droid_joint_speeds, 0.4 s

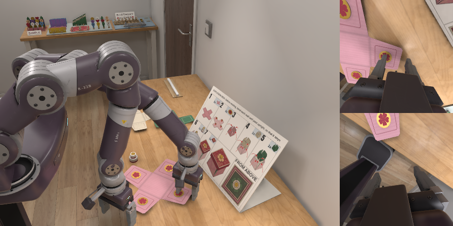R joints -10 49 20 128 0 -17 -40, 290 -150 87, -1 0 -100, 76 -65 0, 94. L joints -27 83 9 45 0 43 77, 530 -49 30, -1 0 -100, 77 -64 -1, 52. Torso joints 826. Base. Camera 357 -742 835, 14 83 -55, 99 -17 -1

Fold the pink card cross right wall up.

[0.00, 0.00, 0.00, 0.00, 0.00, 0.00, 0.00, 0.01, 0.00, -0.14, 0.04, 0.11, 0.00, 0.00, 0.00, 0.44, 0.000, 0.000, 0.000, 0.000]
